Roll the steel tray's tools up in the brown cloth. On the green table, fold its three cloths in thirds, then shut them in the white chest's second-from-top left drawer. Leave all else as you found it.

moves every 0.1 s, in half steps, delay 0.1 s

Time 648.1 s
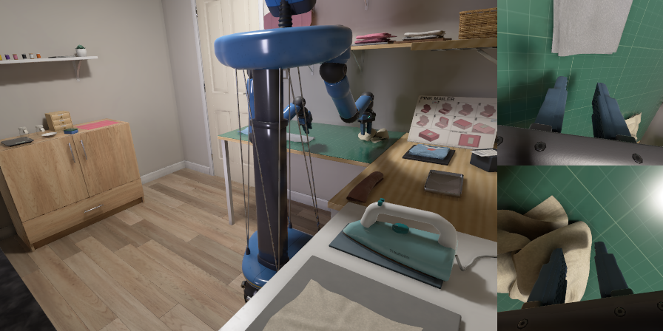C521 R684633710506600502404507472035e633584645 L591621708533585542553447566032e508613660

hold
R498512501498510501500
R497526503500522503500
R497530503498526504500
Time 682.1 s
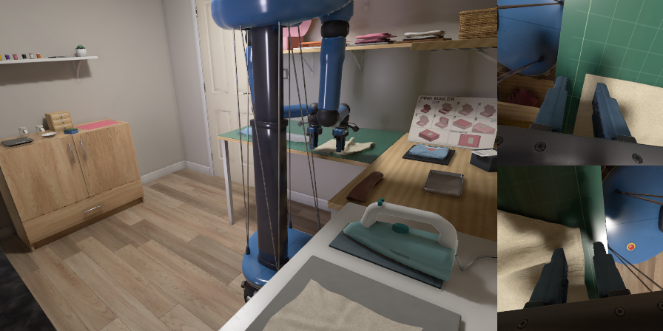C521 R625635648500600500440500420032e587571578 L591637673500600500560500580032e513572661

R521456527500470500500 L502468506500470500500
R520458533498470501500 L505468506500470500500
R518462537498470501500 L502470506500470500500
R513472546500468500500 L502476506500468500500
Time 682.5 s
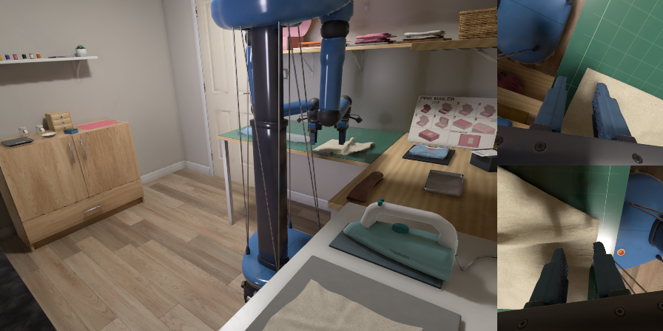C521 R629627653500600500458500409032e590572583 L592631673500600500542500591032e513572661

R508484556503466500500 L504486505500466500500
R505492564503466500500 L504492505501464502500
R506496569500464500500 L504492505501464502500
R507498570500464500500 L504492505500466500500
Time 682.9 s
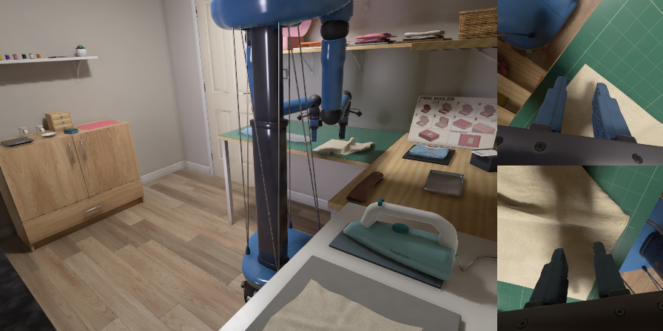C521 R631622665500600501482501402032e595572594 L592628675499600501517499598032e514572661

R506498571503466500500 L505492506502466499500
R504496570503466500500 L504492505503464500500
R504496570501466502500 L503490503501464502500
R506496569501466502500 L503490503500466500500
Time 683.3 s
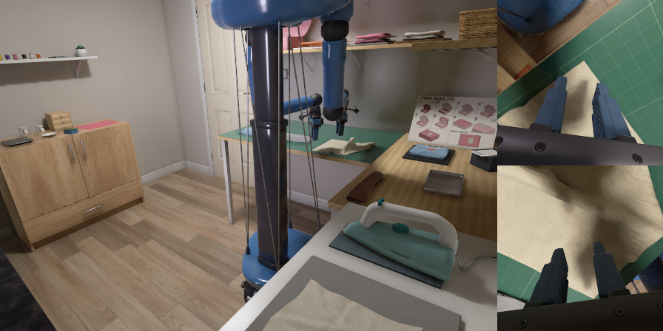C521 R632622681499600501510501400032e601571607 L594626676499600502490498599032e515572662

R506498569502464499500 L504492505500466500500
R504498570502464499500 L502492506501466502500
R504496570503466500500 L502492506501466502500
R506496571503466500500 L504492505502464499500
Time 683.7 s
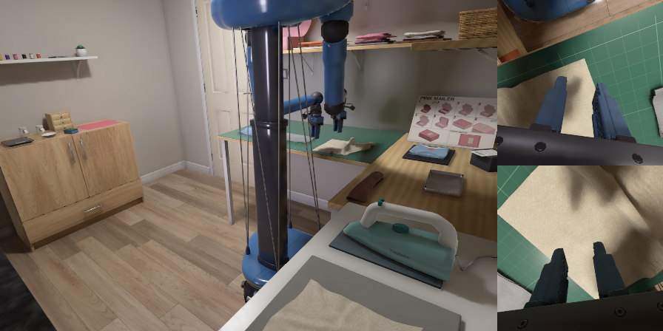C521 R633621698499600501539502408032e606565624 L594624677498600502461497592032e517572662

R506498569503466500500 L504492505502464499500
R506496569503464500500 L503490503500466500500
R504496570501464502500 L503490503500466500500
R504496570500466500500 L504492505501466502500
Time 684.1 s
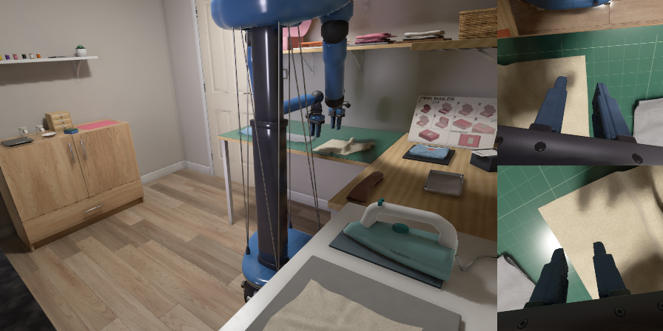C521 R635621714498600502563503422032e610557639 L595622678498600502438497578032e518572662

R505496564502468499500 L504492505503468500500
R503496540503480500500 L501494502502480499500
L500498500500494500500
hold
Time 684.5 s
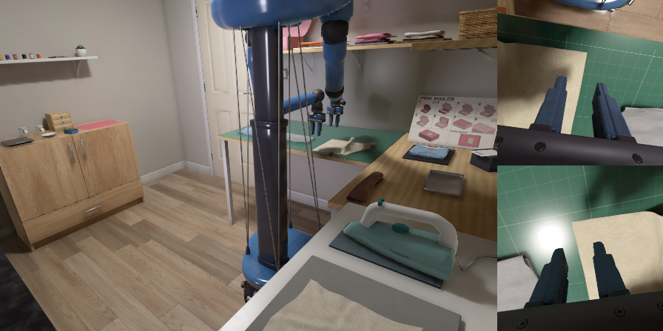C521 R636621725497600502576504435032e613550648 L596621679497600503424496565032e519572663

hold
hold
hold
R501502502 L500500500
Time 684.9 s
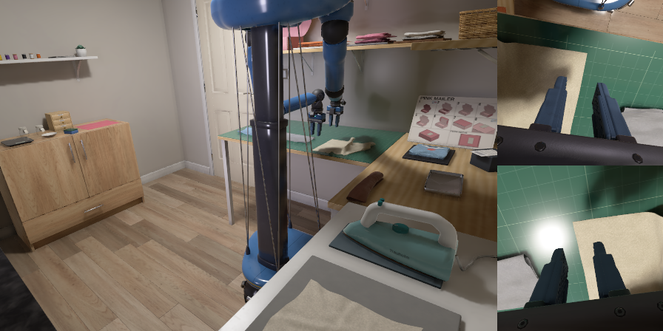C521 R636620724497600503576504435032e612550648 L596621678497600503424496565032e519572663

hold
R500500500
hold
hold
R500504500 L500504500
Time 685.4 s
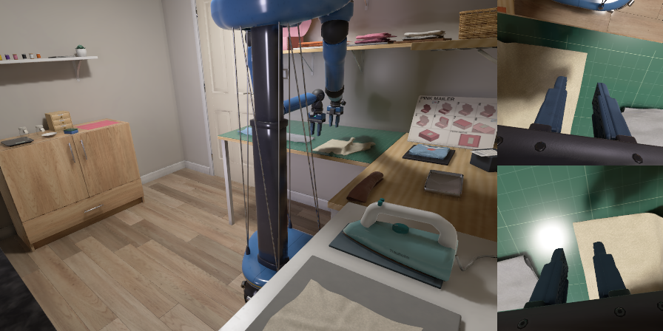C521 R636621725497600502576504435032e613550648 L596621678497600503424496565032e519572663

R500518500e500516500 L500518500e500518500
R500534500e500534500 L500534500e500536500
R500546500e500542500 L500544500e500544500
R501546502e500540503 L500546500e500542500
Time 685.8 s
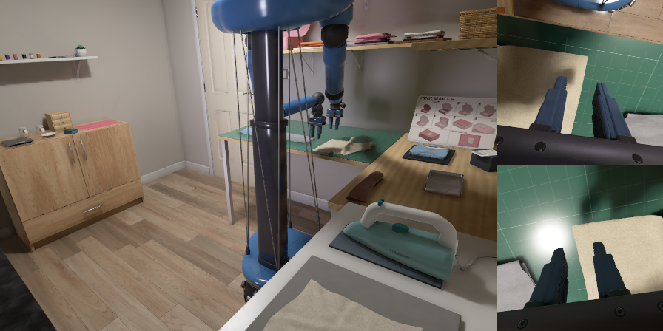C521 R636626725497600502576504435032e613553648 L596626678497600503424496565032e519576662

R500542500e500540500 L500542500e500540500
R499530498e499542498 L500530500e500540500
R499514498e499528498 L500514500e500526500
hold
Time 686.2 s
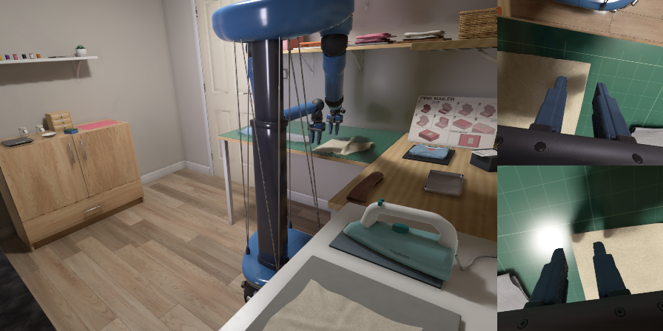C521 R636635725497600502576504435032e613563648 L596634679497600503424496565032e519585663

hold
R500500500 L499500498
hold
L500502500
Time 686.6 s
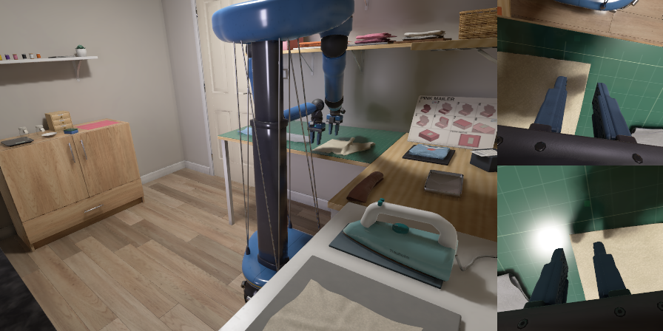C521 R636635725497600502576504435032e613564648 L596634678497600503424496565032e519586663

R499510498497500497500 L499512498497500497500
R499524498495500494500 L496522495495500494500
R497530500494500492500 L493528495494500492500
R497528500495500494500 L492528497495500494500
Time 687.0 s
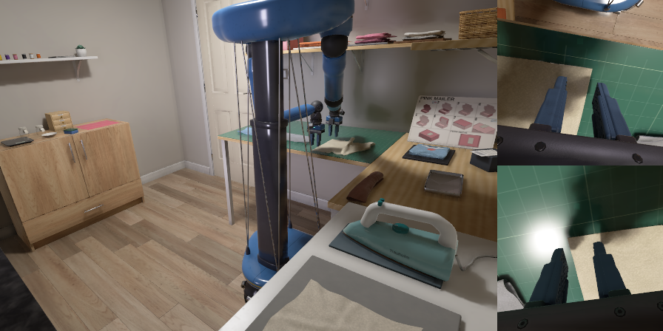C521 R636638725500600500576500435032e612562650 L595638678500600500424500565032e518586662

R497522500496500495500 L495524497
R500518497 L499518498499500498500
R502514499 L502514499
R502514499 L500514500
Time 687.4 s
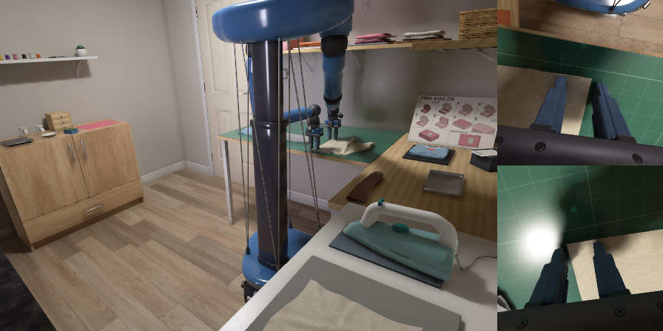C521 R635643724503600497576496435032e612560653 L594642677502600498424503565032e515586662

R500508500 L500510500
hold
hold
R500506500501500502495 L500504500500500500494
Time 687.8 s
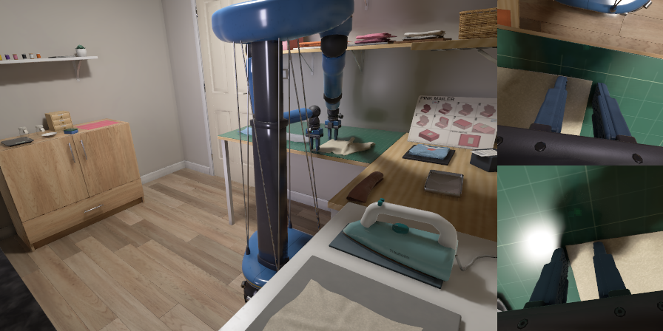C521 R635644724503600498576496435032e612558654 L594644677503600498424503565032e515586662

hold
R500506500500500500500
hold
R498506501500500500497
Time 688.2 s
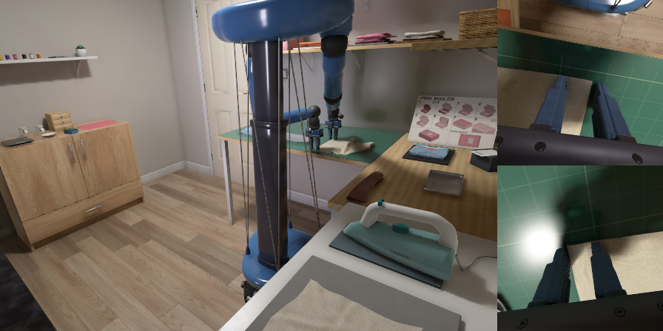C521 R635644724503600498576496435028e612559654 L594644677503600498424504565029e515586662

hold
R497506500501500502496 L498504501500500503495
hold
hold
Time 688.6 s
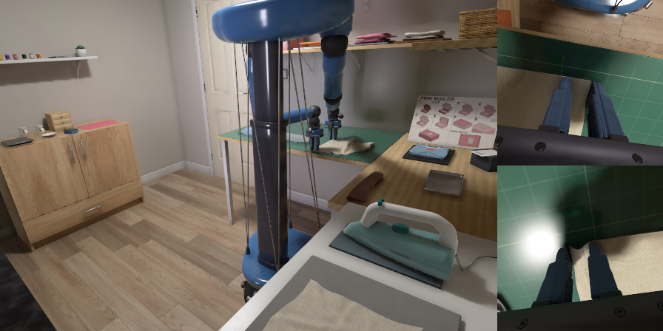C521 R636644724503600498576496435022e612559653 L595644677503600498424504565022e515586662

hold
R497506500498500501494 L497504503500500500494
hold
hold
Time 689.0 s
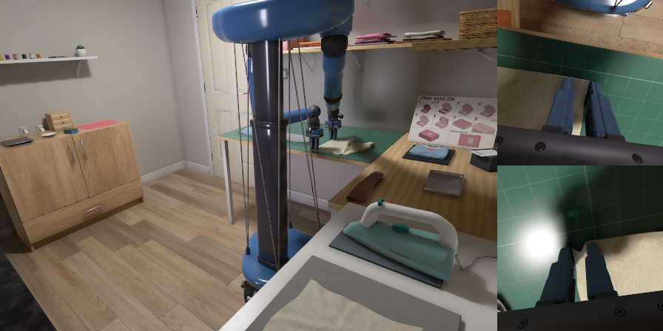C521 R635644724503600497576496435018e612559654 L594644677503600497424504565018e515586662

hold
R498506501501498502491 L498504501501500502491
R498506501501498502491 L498504501501500502491
R499506498 L500504500500500500494
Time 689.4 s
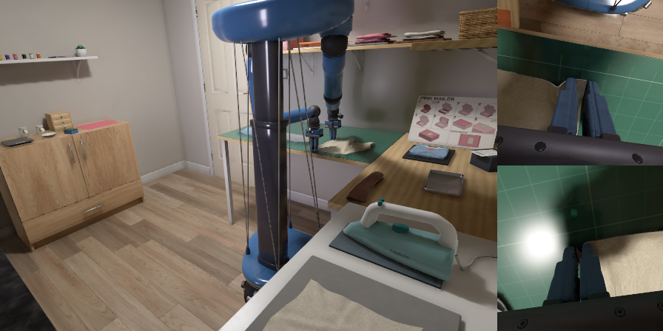C521 R635644725503600498576496435008e612559654 L594644677503600498424503565012e515586662

L500504500500500500494
L500504500500500500495
L500504500500498500495
L500504500498498501495
hold
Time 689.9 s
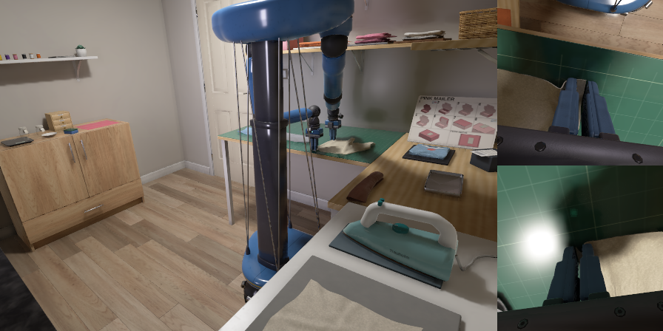C521 R635643725503600498576496435008e612559654 L594644677503600498424504565011e514586662

hold
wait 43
R499504498 L500502500501500502500
R499500498501500502500 L500498500
R499498498 L500496500501500502500
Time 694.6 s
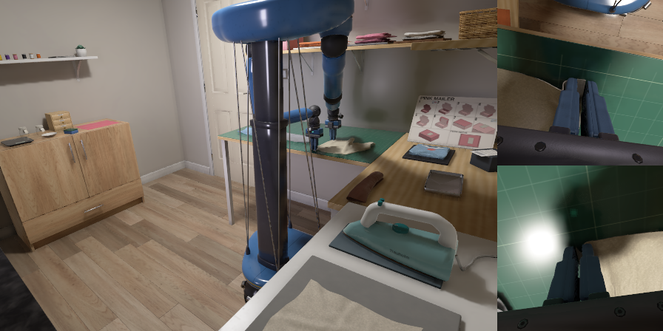C521 R635643725503600498576497435008e612559654 L594643677502600498424503565009e515586662

R502494499503500503495 L502494499501500502500
R503484500 L502488499503500503500
R503478497501500502500 L503478497
R502474496501500502495 L503474497501500502500
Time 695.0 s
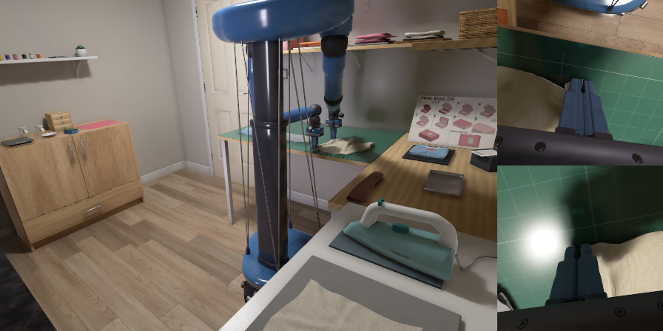C521 R636640724501600500576499435002e612562651 L595640677501600499424501565003e516586662

R502476496 L503474497501500502495
R502484499
L502496499
hold
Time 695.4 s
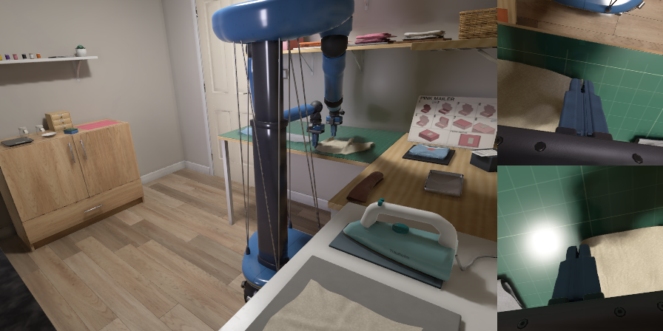C521 R636637724500600500576500435002e612563649 L595637677500600500424500565002e517586662

hold
hold
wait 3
R500500497
hold
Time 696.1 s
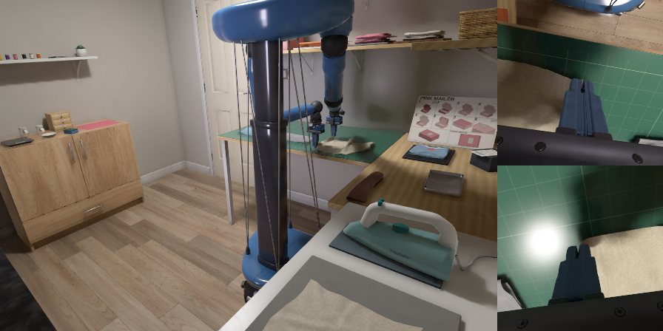C521 R636637724500600500576500435002e612563649 L595637677500600500424500565002e517586662

hold
hold
R500494500 L500494500
R500484500e501484502 L500484500e500486500
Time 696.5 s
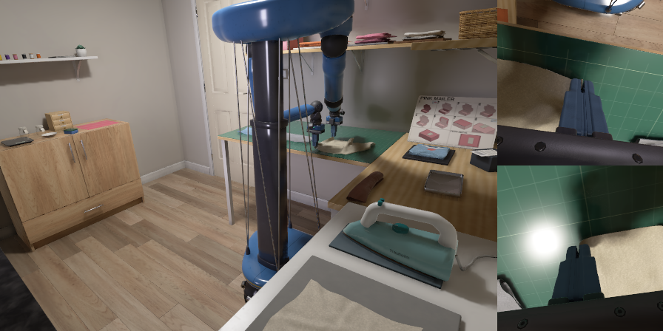C521 R636637724500600500576500435002e612563649 L595636677500600500424500565002e517586662

R500470500e501466502 L500470500e500468500
R498454501e501456502 L499456498e500458500
R499446498e500458497 L499446498e500458500
R499450498e502460499 L499450498e500458500
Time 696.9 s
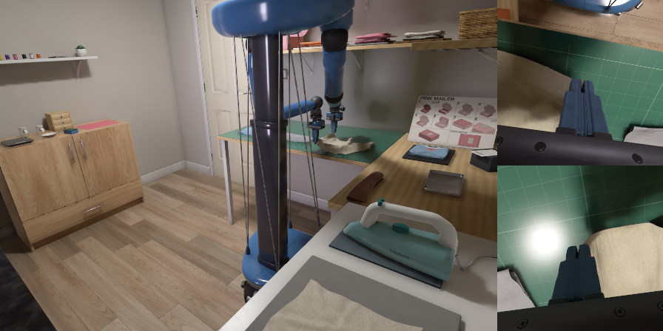C521 R636629724500600500576500435002e612558649 L595629677500600500424500565002e517580662

R500456500e501458502 L500456500e500460500
R500460500e501458502 L500460500e500460500
R500460500e501458502 L500460500e500458500
R500460500e501458502 L500460500e500458500
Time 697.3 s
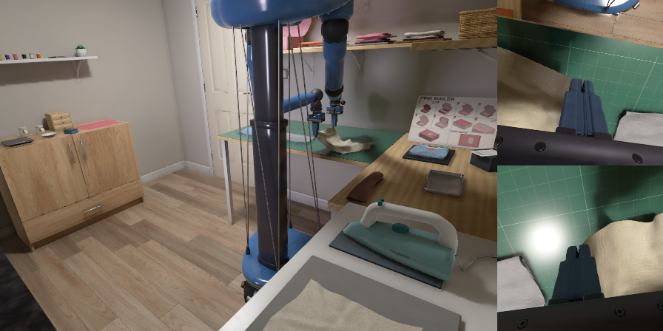C521 R636618724500600500576500435002e612546648 L595618677500600500424500565002e517569662

R500466500e501456502 L500466500e500460500
R499480498e503466503 L500480500e500468500
hold
R500500500
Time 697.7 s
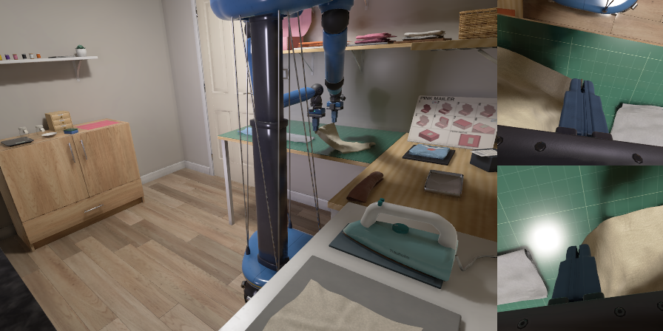C521 R636613724500600500576500435002e612540649 L595613677500600500424500565002e517562662

hold
hold
hold
hold
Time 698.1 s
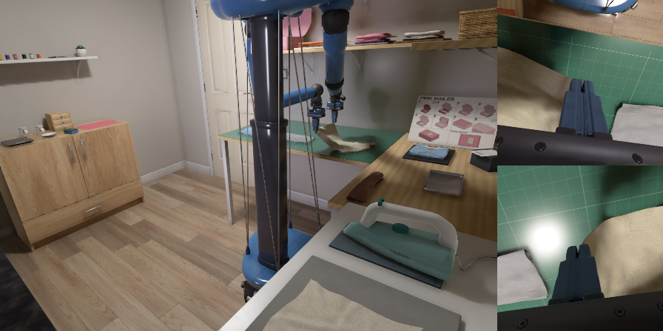C521 R636613724500600500576500435002e612540649 L595613677500600500424500565002e517562662

hold
R519480489506512498500 L505482509506512498500
R539462478512524495500 L511464519510524494500
R545456472512528492500 L515456521513528491500
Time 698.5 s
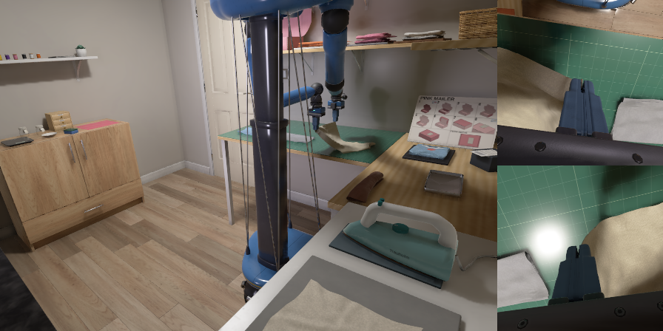C521 R639610722502600503572501431002e612541647 L596610678502600503428499569002e517562662

R543456471512528492500 L517456520515528493500
R543458471513528491500 L517456523515526493500
R540458473513526491500 L514456525515526493500
R536458477513526494500 L512458526515526495500
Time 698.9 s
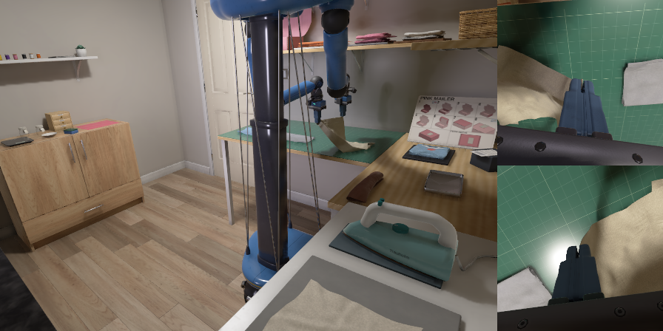C521 R648601716509599512556505417002e612548636 L600601683509599512444495582002e518562662

R530460477515526495500 L511460528516526497500
R527460477517526496500 L509460529517526496500
R526460475519526497500 L509460529517526496500
R526460475519526497500 L509460529519526497500
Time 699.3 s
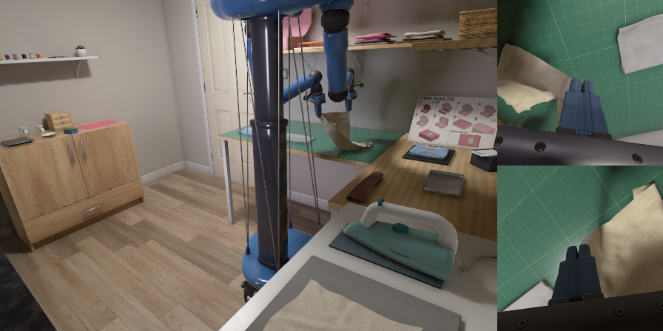C521 R655592711516596522539514409002e612552629 L602592690516596521461486591002e519562662

R525460476517526496500 L509458529520526496500
R526460478517526496500 L509458529519526494500
R526460478517526496500 L509460529519526497500
R523458478517526496500 L509458529519526497500
